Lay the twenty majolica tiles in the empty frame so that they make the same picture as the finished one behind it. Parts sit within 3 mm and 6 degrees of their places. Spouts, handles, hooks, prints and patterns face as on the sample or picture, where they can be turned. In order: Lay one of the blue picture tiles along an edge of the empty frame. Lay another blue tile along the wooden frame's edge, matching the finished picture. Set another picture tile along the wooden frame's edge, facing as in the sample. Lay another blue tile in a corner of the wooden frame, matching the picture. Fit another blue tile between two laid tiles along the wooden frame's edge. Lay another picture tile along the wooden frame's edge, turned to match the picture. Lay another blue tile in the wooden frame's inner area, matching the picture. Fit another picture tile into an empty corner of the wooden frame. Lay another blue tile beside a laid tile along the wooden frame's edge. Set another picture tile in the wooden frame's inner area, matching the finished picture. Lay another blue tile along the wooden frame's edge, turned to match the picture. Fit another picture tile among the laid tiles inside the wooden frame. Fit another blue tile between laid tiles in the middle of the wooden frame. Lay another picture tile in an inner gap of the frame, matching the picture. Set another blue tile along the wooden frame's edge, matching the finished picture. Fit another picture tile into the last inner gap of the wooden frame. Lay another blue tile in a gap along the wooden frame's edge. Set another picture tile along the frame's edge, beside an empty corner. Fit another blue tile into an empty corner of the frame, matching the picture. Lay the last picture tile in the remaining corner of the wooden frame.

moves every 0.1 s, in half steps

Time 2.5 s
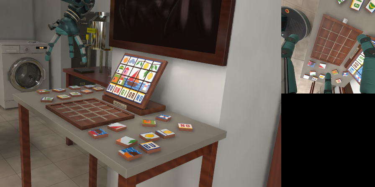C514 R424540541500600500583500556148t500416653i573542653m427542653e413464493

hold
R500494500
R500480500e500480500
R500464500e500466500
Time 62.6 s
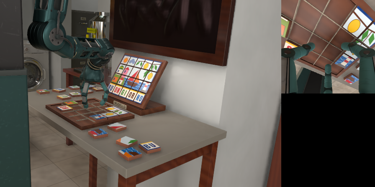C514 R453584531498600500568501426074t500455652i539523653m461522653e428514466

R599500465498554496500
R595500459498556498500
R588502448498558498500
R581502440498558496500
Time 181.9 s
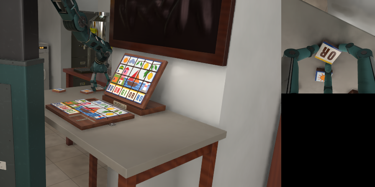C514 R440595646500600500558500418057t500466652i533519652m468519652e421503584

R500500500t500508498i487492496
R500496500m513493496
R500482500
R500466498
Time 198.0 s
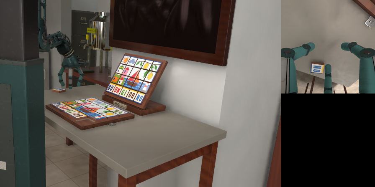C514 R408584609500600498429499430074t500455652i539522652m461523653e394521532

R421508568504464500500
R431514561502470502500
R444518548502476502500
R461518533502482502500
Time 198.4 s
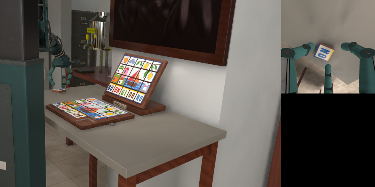C514 R393587622501600500447500415074t500455652i539522652m461523653e393521542

R476516520500488502500
R487510511
hold
R502500500502500500500
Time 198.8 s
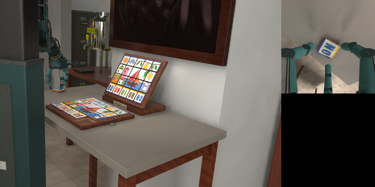C514 R389590625500600500452500412074t500455652i539522652m461523653e392521546

hold
hold
R500518500m501500500
R500534500t500504500i495497500m505497499
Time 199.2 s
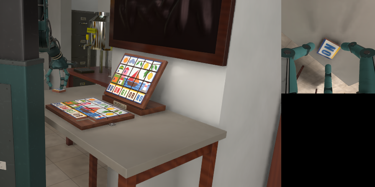C514 R390591625500600500452500412074t500455652i539522652m461523653e393521545

R500528500t500502500i498499500m502499500
R500514500t500507500i494497500m506497500
Rt500510500
Rt500505500
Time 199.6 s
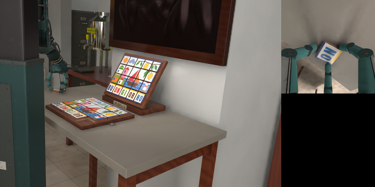C514 R390595625500600500452500412061t500462652i534520652m466520652e392521546

R500500500t500505500i499500500m501500500
Rt500501499i497498499m504498499
Rt500505499i492495498m509495498
Rt500508497i487492496m513492496
R500496500
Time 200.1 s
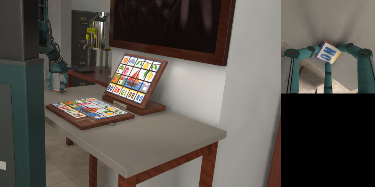C514 R390595625500600500452500412055t500467651i532519652m468519652e392521546

R500482500t500507498
R502466498500502500500m512493496
R507462488500510500500
R516468477500522500500
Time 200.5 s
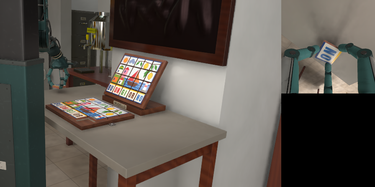C514 R391589623500600500447500415055t500468651i532519652m468518652e393521544

R527474464500534500500
R536478455500546500500
R542486443498556500500
R549492437500562500500
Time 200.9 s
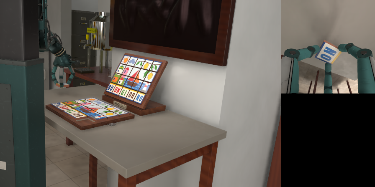C514 R399585612500600501420500440055t500468651i532519652m468518652e394521537

R551496436500564500500
R549498434500564500500
R549500432500564500500
R549500432500564500500
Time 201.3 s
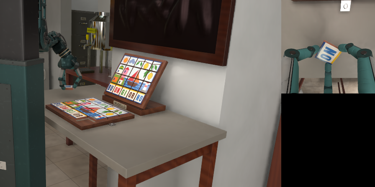C514 R410584597500600502401500486055t500468651i532519652m468518652e394521529

R549500432500564500500
R551500430500564500500
R551500430500564502500
R549500432500564502500
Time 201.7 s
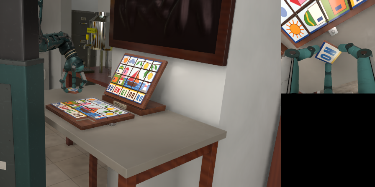C514 R421584582499600503406498535054t500468651i532519652m468518652e391520523

R547500429500564502500
R547500429500562500500
R546500427500562502500
R544500427502562502500
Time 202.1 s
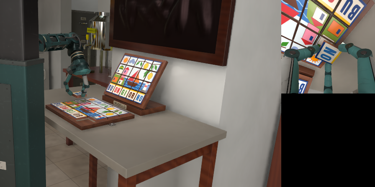C514 R431584566499600505434495575054t500468651i532519652m468518652e384519522

R542500425502562502500
R540500423500562504500
R538500423500564504500
R534502420500562504500
